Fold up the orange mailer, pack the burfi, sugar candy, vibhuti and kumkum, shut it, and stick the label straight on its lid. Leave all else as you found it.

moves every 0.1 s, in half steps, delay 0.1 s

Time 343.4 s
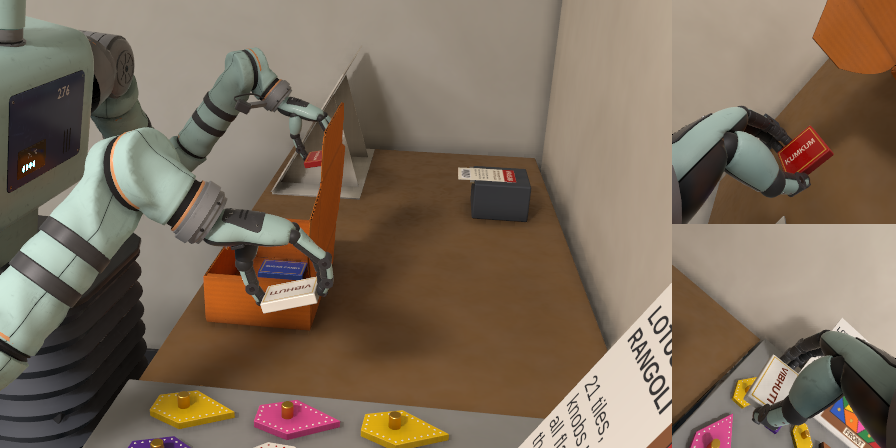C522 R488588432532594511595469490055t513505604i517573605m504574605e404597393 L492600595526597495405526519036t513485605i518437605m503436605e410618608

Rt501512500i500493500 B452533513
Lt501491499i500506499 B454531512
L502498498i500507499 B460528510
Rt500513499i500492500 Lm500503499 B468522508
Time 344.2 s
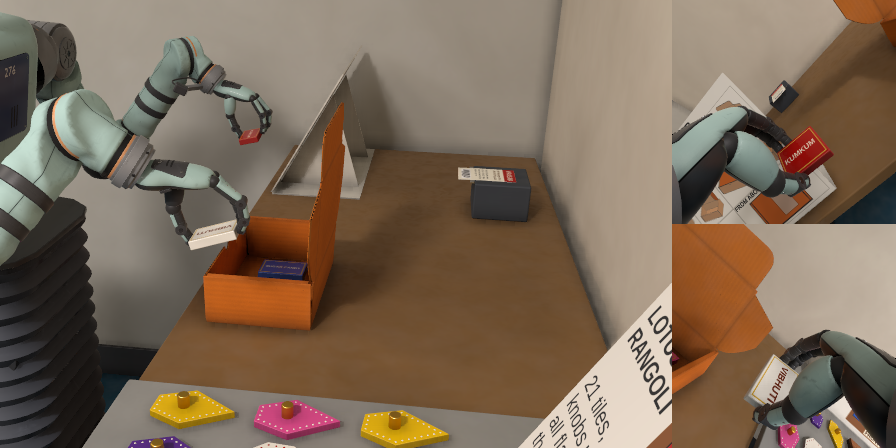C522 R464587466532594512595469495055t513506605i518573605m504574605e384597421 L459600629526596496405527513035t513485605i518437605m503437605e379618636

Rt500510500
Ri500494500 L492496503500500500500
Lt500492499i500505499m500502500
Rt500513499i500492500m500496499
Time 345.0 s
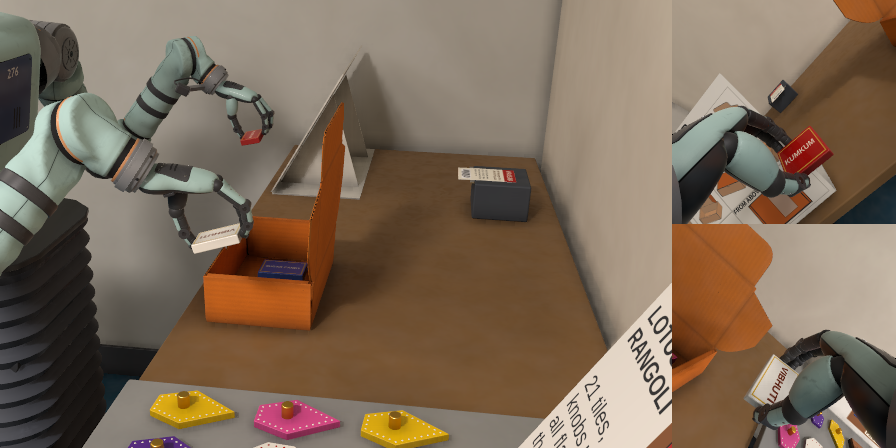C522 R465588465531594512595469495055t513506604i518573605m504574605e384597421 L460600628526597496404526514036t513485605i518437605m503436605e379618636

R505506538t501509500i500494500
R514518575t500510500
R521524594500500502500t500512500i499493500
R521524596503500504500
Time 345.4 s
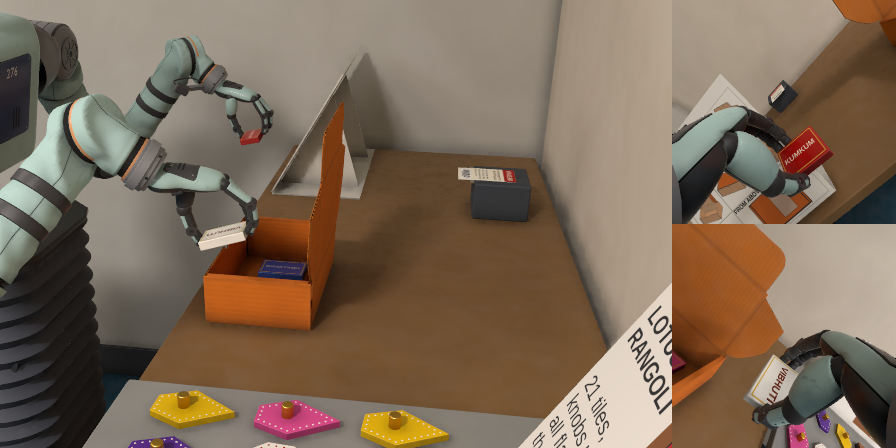C522 R467590473531594512595469495055t513505605i518573605m504573605e389599425 L460600628526597496404526514036t513485605i518437605m503436605e379618636

R521522596503502510500t501514499i500492500
R521522594506504515500t501517499i500490500m500495500
R521528590508506517500t501518499i500489500m500494500
R520538584506506517500t501516499
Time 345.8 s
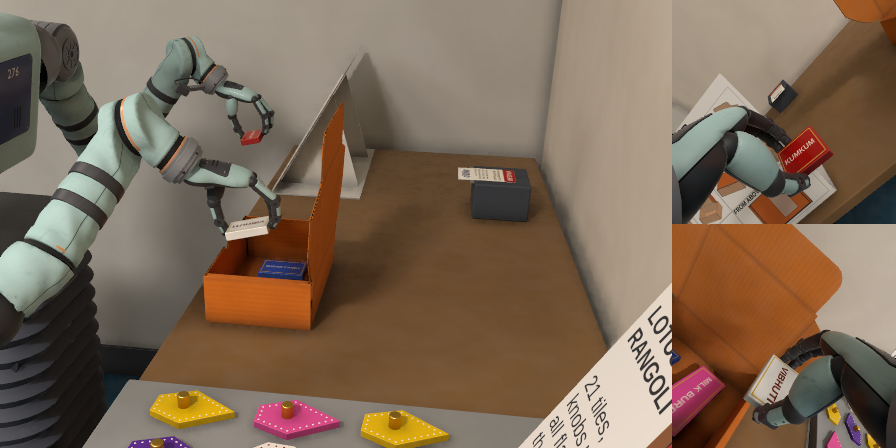C522 R472596495524596514597477492055t513506605i518573605m504574605e403602441 L460600628526597496404526514036t513485605i518437605m503436605e379618636

R517558566507504519500t500515499i500490500m500494499
R514578542509504519500
R509590519508504513500
R504592501505504507500
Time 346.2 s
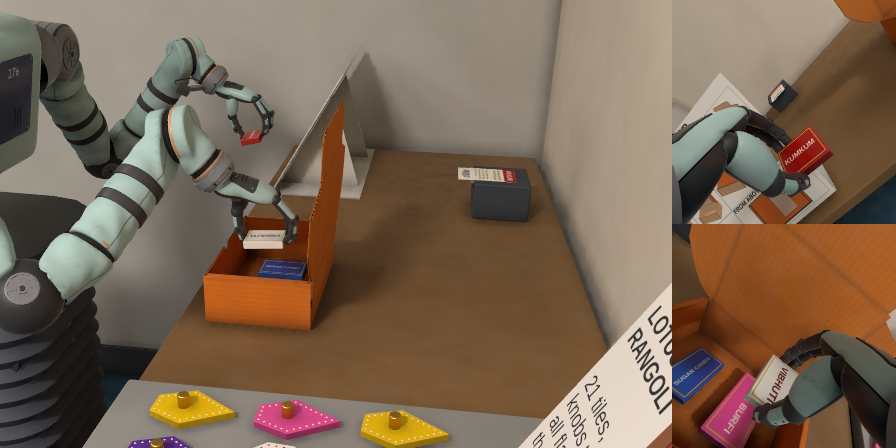C522 R477609510510598518599492487054t513506605i518573606m504573605e407605454 L460600628526597496404526514036t513485605i518437605m503436605e379618636

R499566496503502504500
R497534494
R497518496
R498514498
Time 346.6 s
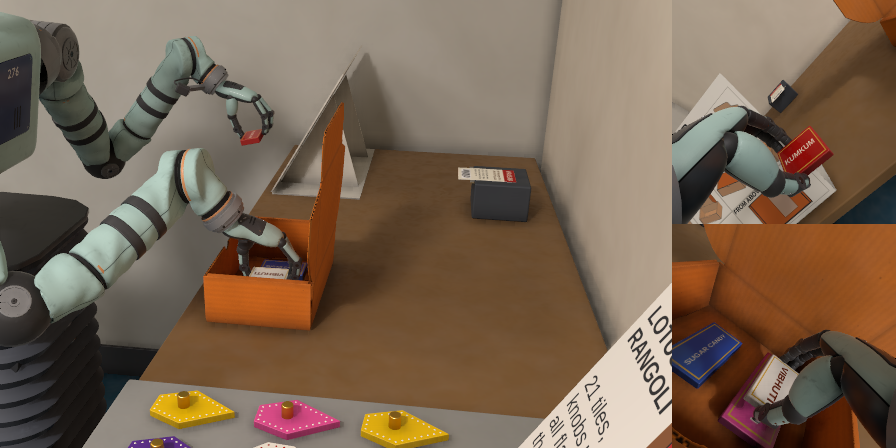C522 R477624511507598520599496486054t513506605i518573606m504574605e403609454 L460600628526597496404526514036t513485605i518437605m503436605e379618636

R498508498
Rt501512500i499492500m500496500 L499496494
Rt500504500i500497500m500498500 L511496460
Rt500499500i500501500m500501500 L524496424e541508476
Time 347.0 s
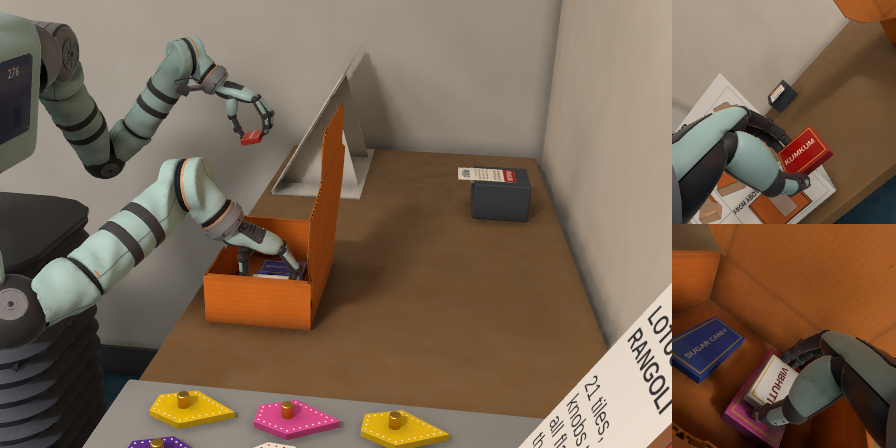C522 R477627511507598520599496485055t513506605i518573606m504574605e402609454 L461600628526597496404526514036t513485605i518437605m503436605e379618636

Rt500499500m500501500 L531496405e554510464
Rt500499500i500502500m500502500 L533496401e557508460
Rt500498500i500502500m500503500 L531494403e558506454
R498494498t500495500i500505500m500505500 L529494403e558506450
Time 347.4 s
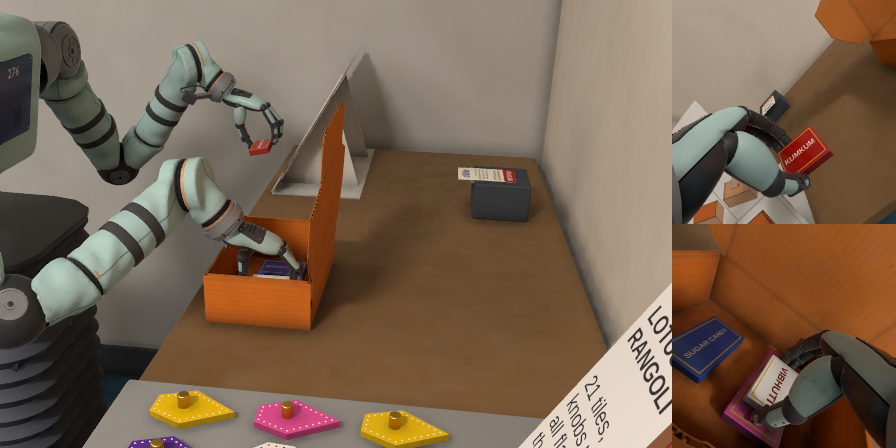C522 R477627510507598520599496485059t513503605i518575606m504575605e402609453 L467600609525597497404526513036t513485605i518437605m503436605e389619630

R498472498t500493500i500507500m500507500 L529496403e555504444
R498446498m500505500 L531496403
R496418501 L529496403499502504500
R496400501497500496500 L527496403497502508500
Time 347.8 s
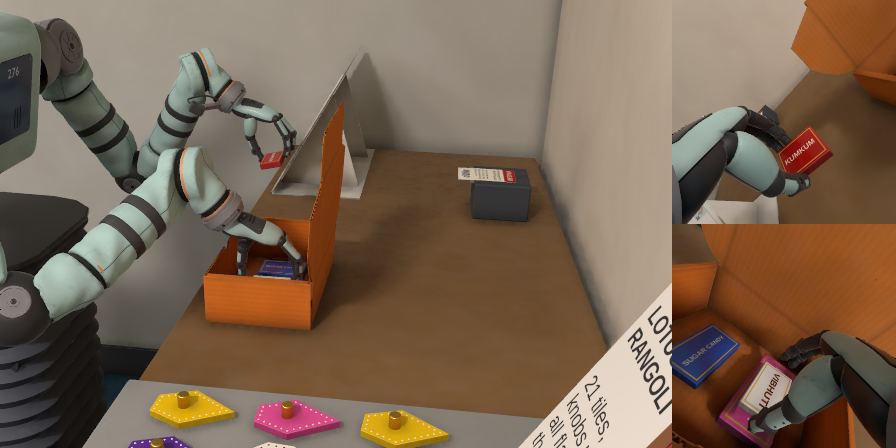C522 R477621510507598520599496485072t513497605i518582606m503582605e404608454 L475600588525597497404526513036t513485605i518437605m503436605e402620617

R492396489490502487500 L523496402495502509500
R489400475483504478500t500501500i500499500m500497500e525470492 L517498401495500509500
R486416458483504476500t500504500i500496500m500494500 L508498398497500510500e538484436
R484438442483502478500t500506500i500494500m500493501 L502498399497502510500e540478454
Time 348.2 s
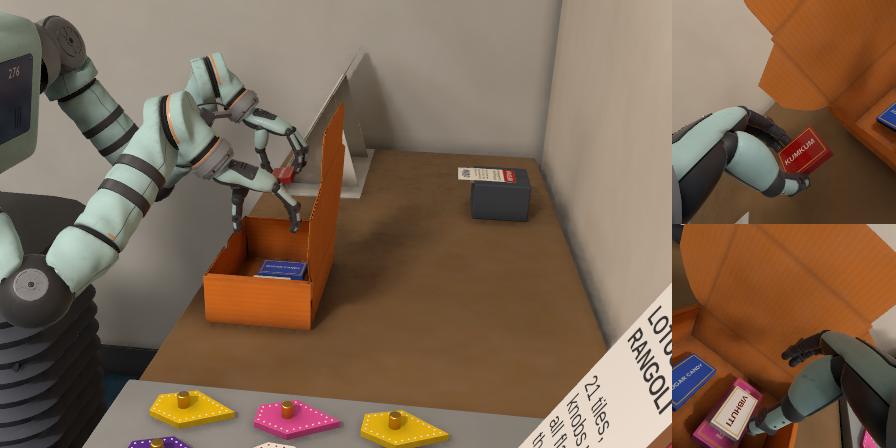C522 R476600508516598514598486485073t513496605i518582606m503582605e410603455 L480601566518598494403519513036t513485605i518437605m503436605e412618602

R485452433483502478500t500510500i500490500 L502504401495502511500e541472472
R485456433485504478500t500510500i500490500m500493500 L503514405495502511500e538472481
R485456433485504480500t500510500i500490500m500489500 L502540425495502509500e519484493
R485460435485502480500t500506500i500495500m500492500 L503570449495502509500e499502508
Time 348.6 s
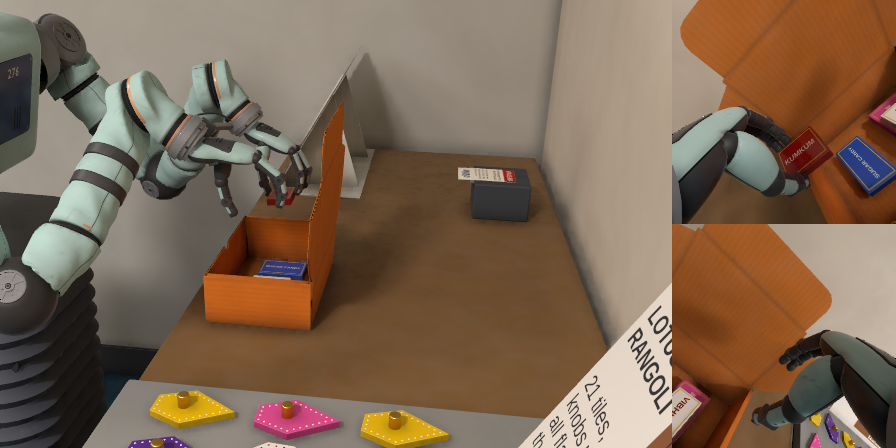C522 R474588493533594502593467486054t513506605i518572606m504574606e408600445 L481603543510599493402511514036t513485605i518437605m503436605e421612593

R489472461490502487500t500508499i500495499m500497499 L503588475497500506500e485510524
R494488487t500499500i500498500m500498500 L503592495497500505500e481514535
R498496500498500500500t500503500i500497500m500497500 L501568504
Rt501512498i500491499m500495499 L499538506
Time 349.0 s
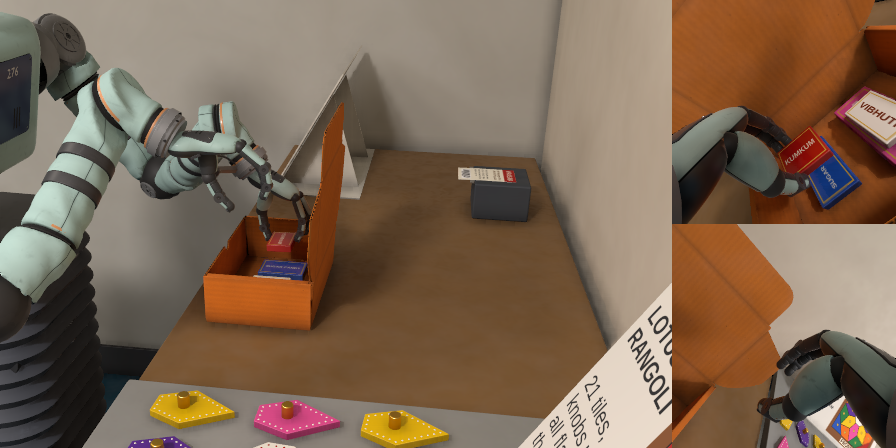C522 R472582484542591494590458487039t513514604i518565605m504567605e404598437 L482621536504600491401506514036t513485605i518437605m503436605e419614596

Rt500501500i500498500m500498500 L499518504
Rt500499500i500501500 L498514502
L498508502
Lt500493499
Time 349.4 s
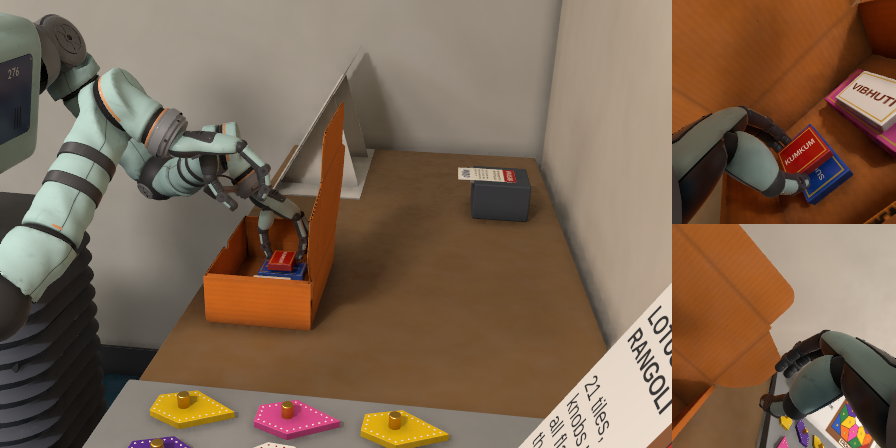C522 R472583484542591494590458487033t513517604i518562605m504563605e404598437 L482627536504599490401505514036t513485605i518437605m503436605e417615599

L498498500500500500500t500497500i500502500m500501500
L498496500t500501500i500499500m500499500
Lt500501500
Lt500502500i500498500m500498500
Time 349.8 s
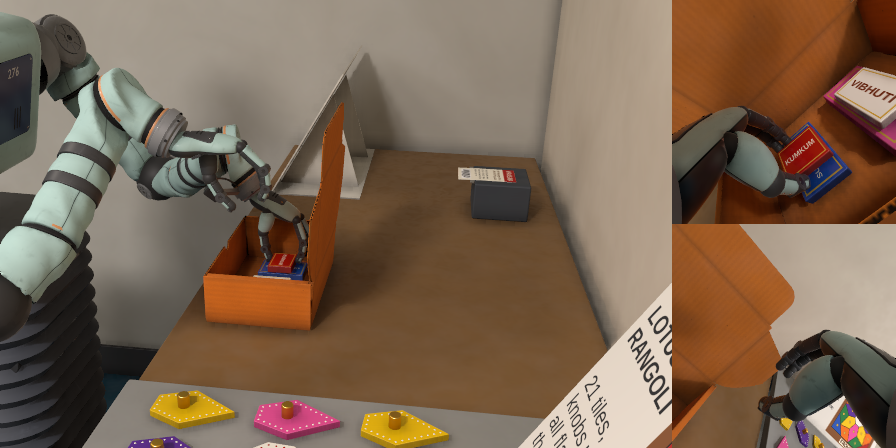C522 R472583484542591494590458487035t513515604i518563605m504563605e404598437 L482628536504599491401505514037t513486605i518437605m503436605e417615599

Lt500502500i500497500m500497500
Lt500505500i500495500m500495500
Lt500507500i500493500m500493500
Li500494500
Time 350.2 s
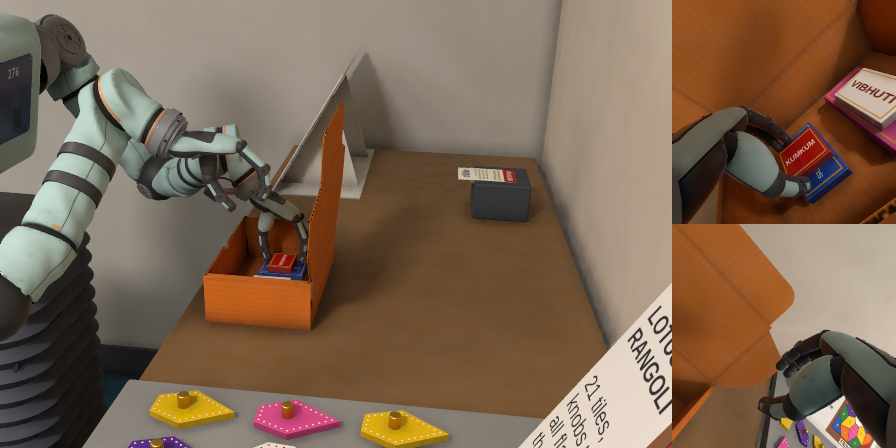C522 R472583484542591494590458487035t513515604i518563605m504563605e404598437 L482628536504599491401505514043t513489605i518433605m503433605e417615599

Lt500503500
hold
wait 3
L498494500
L498472500
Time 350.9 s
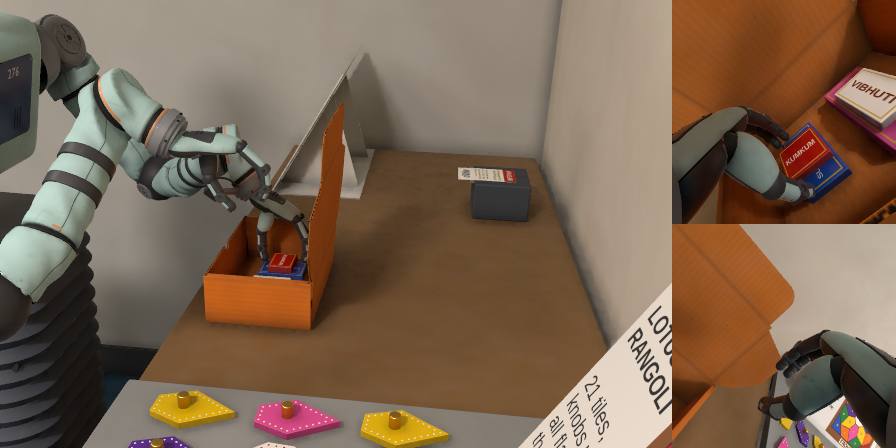C522 R472583484542591494590458487035t513515604i518563605m504563605e404598437 L482628536504599491401505514054t512494605i518427605m503427605e417615599

L498448500t500499500i500502500m500502500
L498436500t500498500m500501500
L498432500t501487499i500509500m500505499
L498432502t500497500i500504500m500504500e525480476
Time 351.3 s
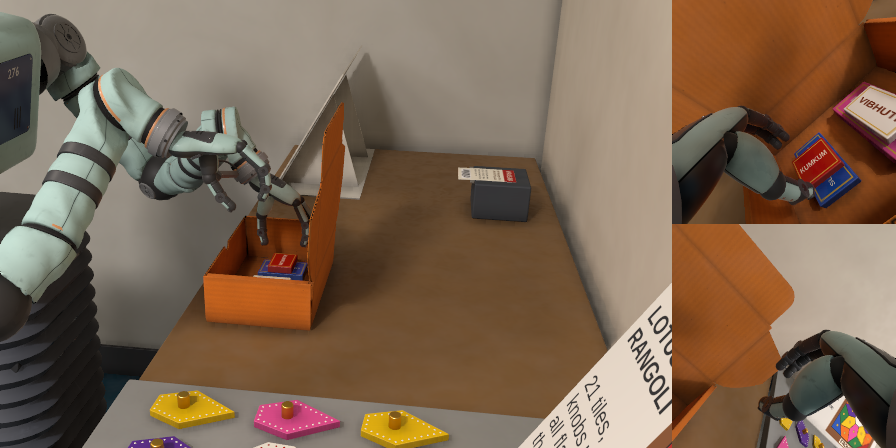C522 R472583484542591494590458487035t513515604i518563605m504563605e404598437 L482619536504599490401505514052t512494605i518429605m503428605e419614596

L498436502t500496500i500504500m500505500e528476486
L498458502t500490499i500507499m500504500e522480495
Lt500499500i500501500m500501500
L498496500m500501500
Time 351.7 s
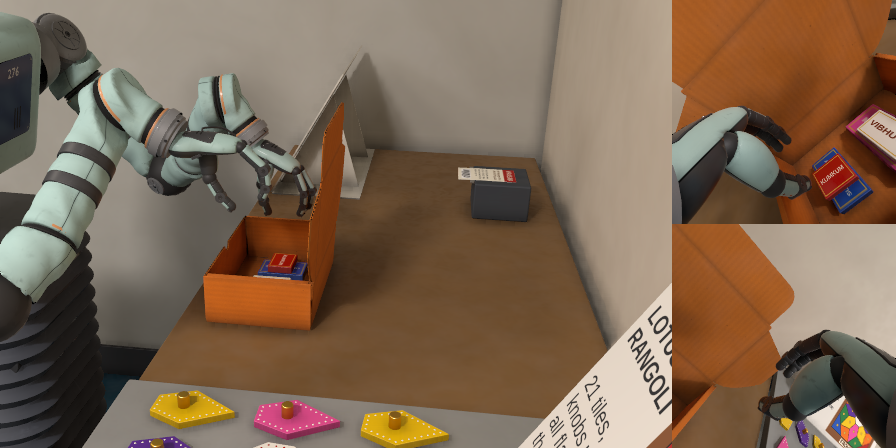C522 R472583484542591494590458487035t513515604i518563605m504563605e404597437 L482607536504599490401506514038t513486605i518436605m503434605e423610592

hold
hold
hold
R500496502
L500498502
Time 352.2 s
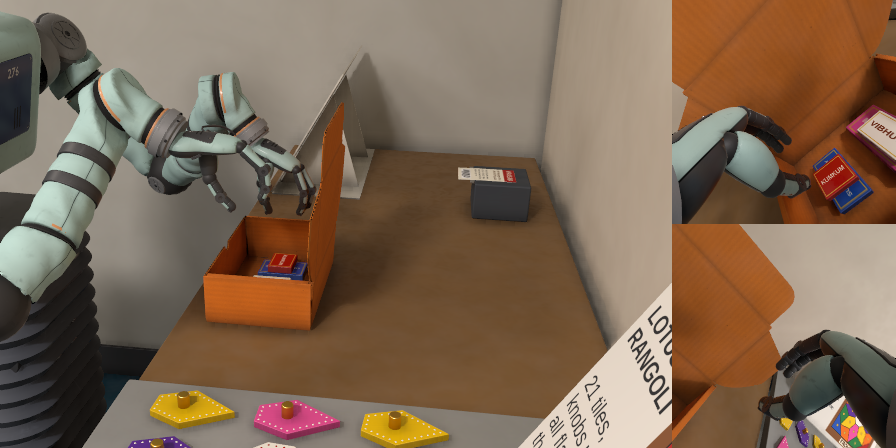C522 R472583484542591494590458487035t513515604i518563605m504563605e404597437 L482607536504599491401505514039t513487605i518435605m503435605e424610592

R498498502
R498498502
hold
hold
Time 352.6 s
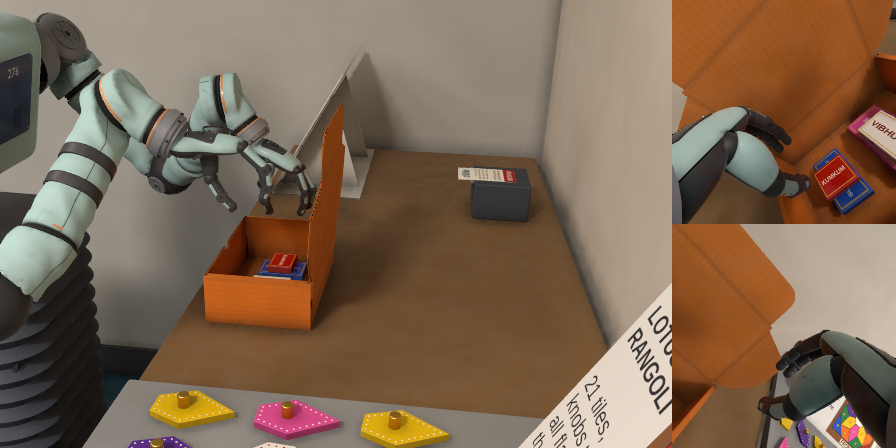C522 R473583484542591494590458487035t513515604i518563605m504563605e404597437 L482607536504599491401505514039t513487605i518435605m503435605e424610592

L495494507503516495500
L494490513507532493500
L494488517509536493500
L494490517509536493500t500499500i500501500
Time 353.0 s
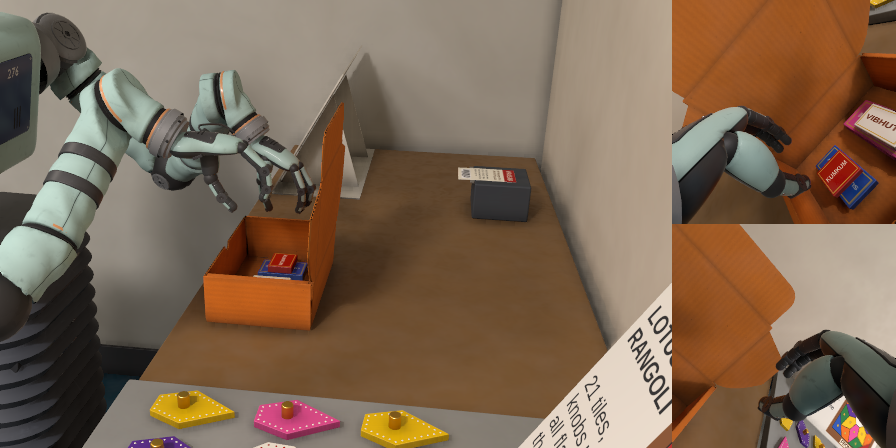C522 R473583484542591494590458487035t513515604i518563605m504563605e404597437 L481606538506600494405508529039t513487605i518435605m503435605e424609596

L494490515509536491500m500501500
R501492506 L494490515509536491500m501500500
R514468528500500502500 L494490515509536493500m500501500
R529444552501500506500t500501500 L494490515509536493500t500499500
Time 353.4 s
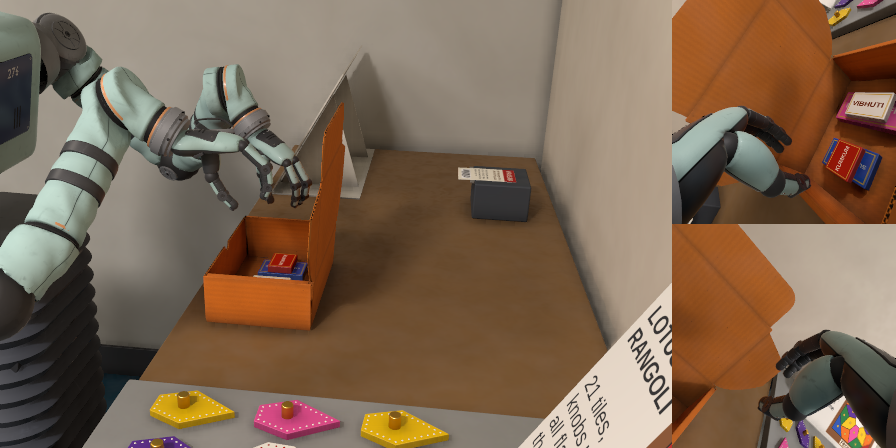C522 R473582485541591494590458487035t513515604i518563605m504563605e405597438 L481604541512599498417511555038t513486605i518436605m504435605e425607605

R537434566501500506500i500499500m500499500 L496492517509536493500
R538432567501500506500 L494494517509534493500
R535430564501500504500t500505500i500497500m500498500 L494496517509534493500
R535432564501500504500t500501500i500499500m500499500e551434564 L494500515509536491500t500499500
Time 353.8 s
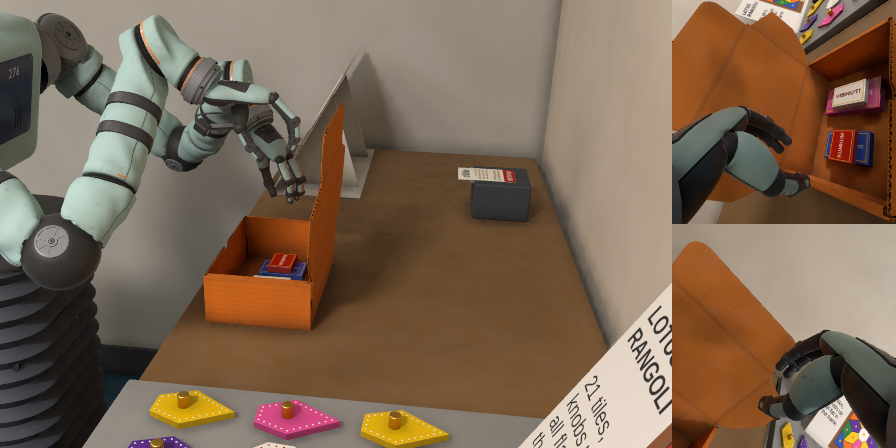C522 R482568499537593495592463487033t513516604i518562605m504563605e420589454 L480603545518598502436511576037t513485605i518436605m503436605e426604612

R541438565501500504500 L494502513509536491500i500501500m500501500
R549450564503500504500 L494504513509536493500m501500500
R562478556503500506500 L495510511509536493500m500501500e495500511
R569504545501500504500 L497512508509536493500t500499500e497502506
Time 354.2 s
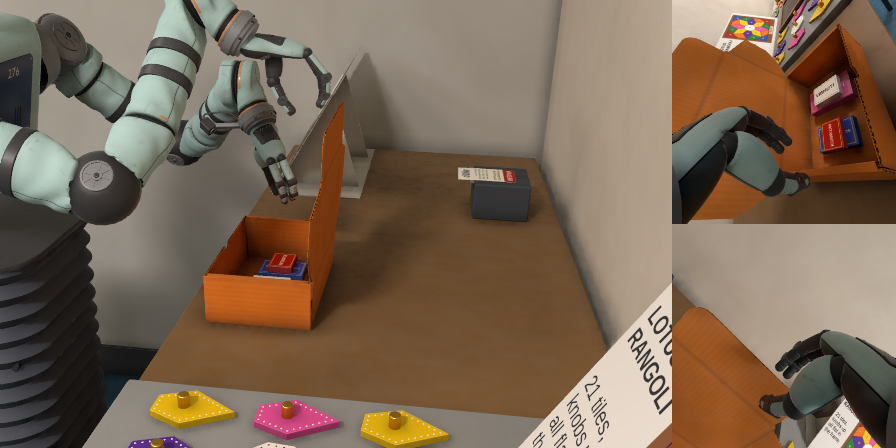C522 R493557513532595495594468486031t513517604i518561605m504562605e429574469 L479605548525597502460508591036t513485605i518436605m504436605e425603617

R546522524 L497512506511536492500i500501500e499500506
R517532504502498498500 L497512505511534492500
R503536495 L496520503509532493500m500501500
R499530496t500502500i500497500m500497500 L498534502507528493500t500498500i500502500m500502500
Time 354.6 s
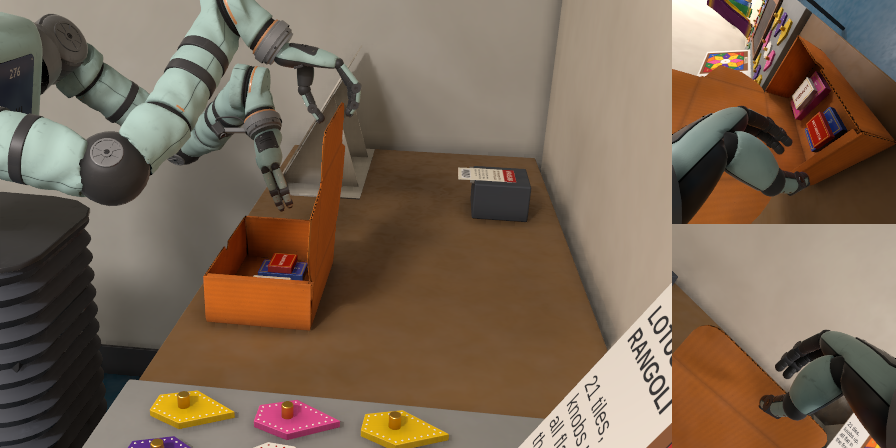C522 R501563518530595495594470487032t513517604i518561605m504562605e431569472 L480608549532595502487502599034t513484605i518437605m503437605e424603619

R500518498t500505500i500495500m500495500 L502564502503516495500t500493499i500504500
Ri500495500m500495500 L504584499t500498500i500502500e463542481
Rt500504500i500495500m500495500 L502556498t500493498i500505499m500503499
Rt500504500i500495500m500495500 L498518498t500502500i500499500m500501500
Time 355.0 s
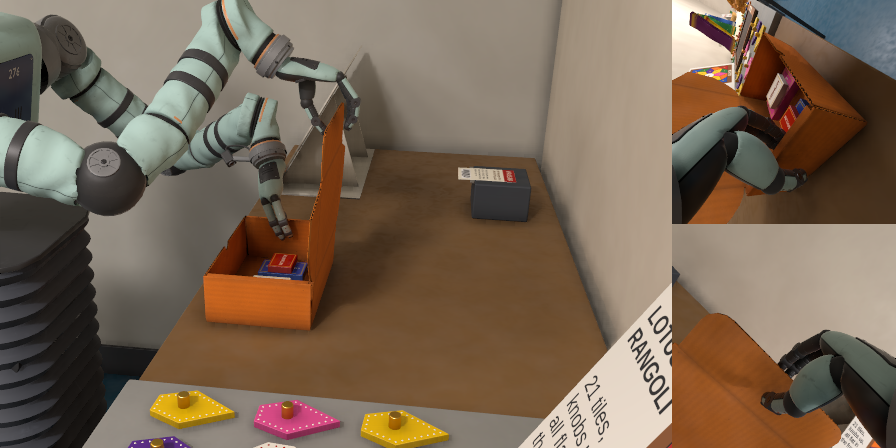C522 R502567518531595496594469487023t513521604i518557605m504557605e430572471 L481623550534594500497501600028t513480604i518440605m503439605e419609618

R495496497t500504500i500495500m500495500 Li500499500
Rt500504500i500495500m500495500 Lt500500501i500501501m500501501
Rt500504500i500495500m500495500 Lt500497500i500504500m500504500
Rt499505500i500495500m500495500 Lt500496500i500505500m500505500
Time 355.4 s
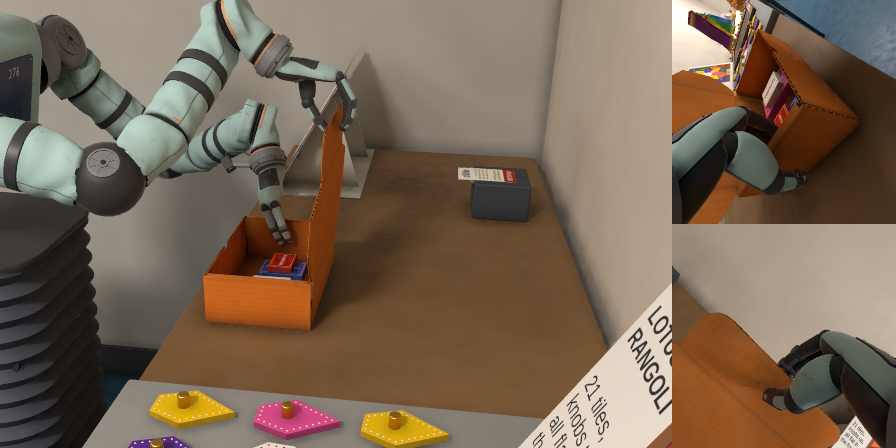C522 R502566518531595496594469487012t513525605i518551605m504551605e430572471 L481624550534594501497500600026t513480604i518441606m503440605e418610617

Rt499505500i500494500m500495500 Lt500496500i500506500m500505500
Rt500505500i500494500m500494500 Lt500496500i500505500m500505500
Rt500505500i500495500m500495500 Li500506500m500505500
Lt500497500i500506500m501500500
